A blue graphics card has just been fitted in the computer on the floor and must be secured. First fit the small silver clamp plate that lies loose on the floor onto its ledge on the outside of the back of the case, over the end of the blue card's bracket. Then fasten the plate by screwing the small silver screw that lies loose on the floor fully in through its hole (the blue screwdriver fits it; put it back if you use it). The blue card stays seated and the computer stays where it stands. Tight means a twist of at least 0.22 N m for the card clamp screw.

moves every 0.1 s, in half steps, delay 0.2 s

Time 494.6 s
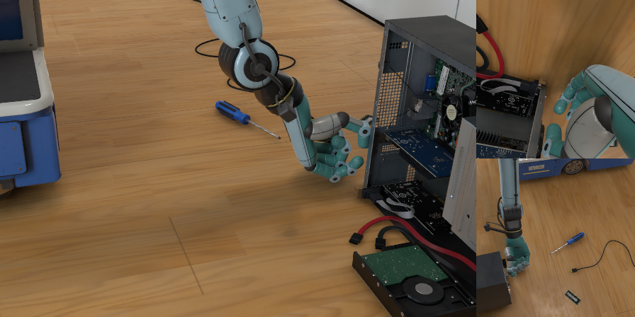C529 R558630494598518508481597515008t520537628i521574630m507551588r488548578l475546571e460491485

R502488497
R502484497
R501482498
R501480498
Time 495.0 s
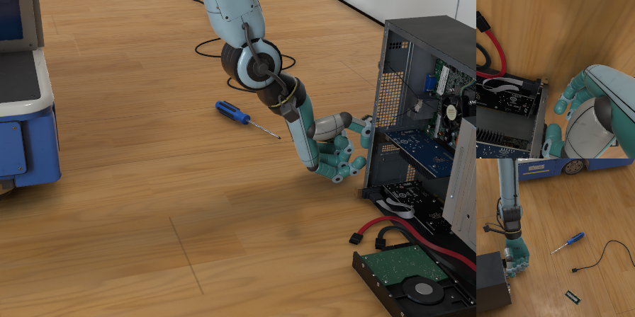C529 R558628494598518508481597515008t520537628i521574630m507551588r488548578l475546571e461490485

R501480498
R498486499
R496490500t501499501
R493498503t500500501
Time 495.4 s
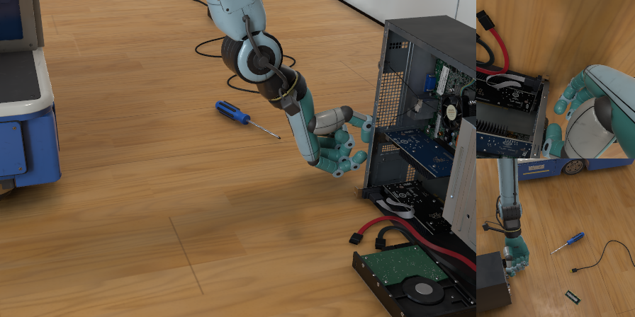C529 R558626493598518508481597515008t520537627i521574630m507551588r488548578l475546571e461487485

R491508504
R492518505
R495524504
R501526503
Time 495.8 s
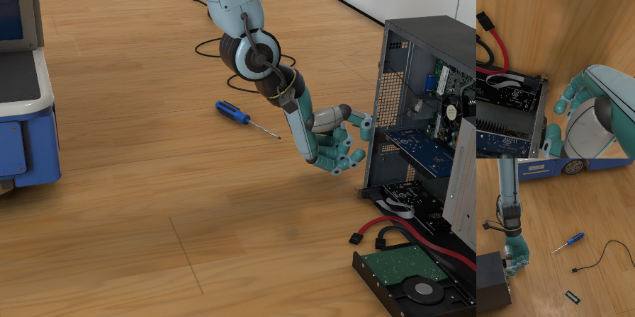C529 R557626494598518508481597515008t521537628i521574630m507551588r488548578l475546571e461487485

R506522501
R507512500
R508502498
R507492497
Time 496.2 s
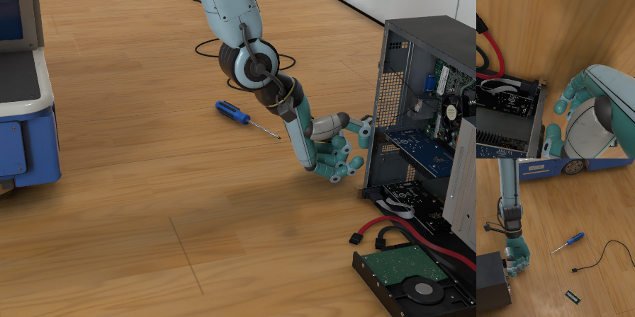C529 R558630494598518508481597515008t521537628i521574630m507551588r488548578l475546571e460491485

R502488497
R502484497
R501482498
R502480497
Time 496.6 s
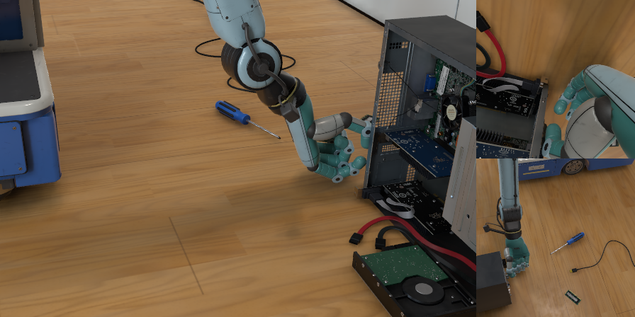C529 R558629494598518508481597515008t520537628i521574630m507551588r488548578l475546571e460490485

R502480497
Rt501499500
hold
hold
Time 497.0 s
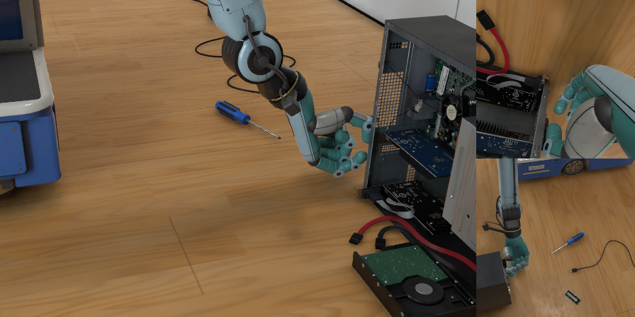C529 R559626493598518508481597515007t520538628i521574630m507551588r488548578l475546571e461487484

R500498500
hold
Rt502498500
hold
R497498501
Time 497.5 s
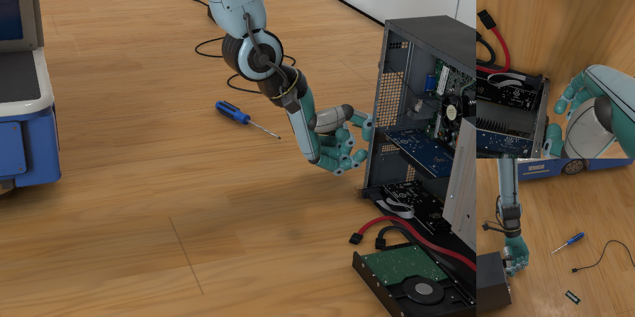C529 R559625493598518508481597515007t520538628i521574630m507551588r488548578l475546571e462487485

R494498501
R492502502
R491508504t499501500
R492518505
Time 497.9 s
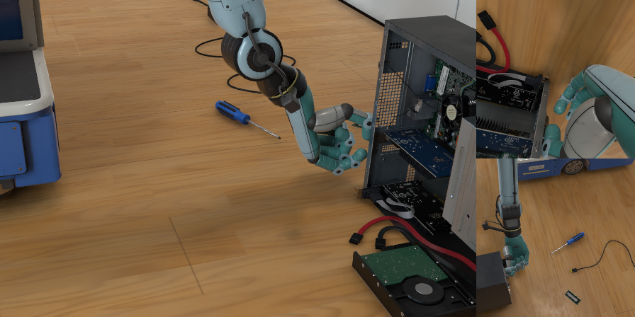C529 R558625493598518508481597515009t522536628i521574630m507551588r488548578l475546571e462486485

R494524506
R500526504
R506522501
R508512498
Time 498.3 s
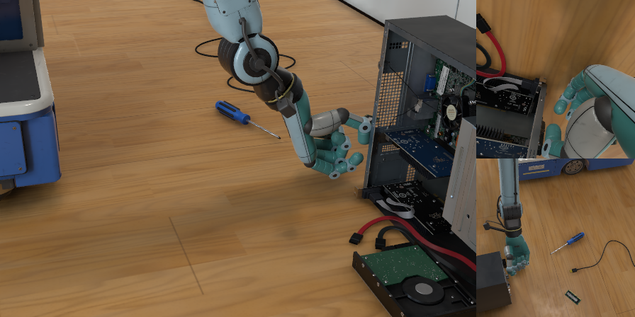C529 R557628494598518508481597515008t521537628i521574630m507551588r488548578l475546571e460489485

R509502496
R507492497
R504488498
R501484498
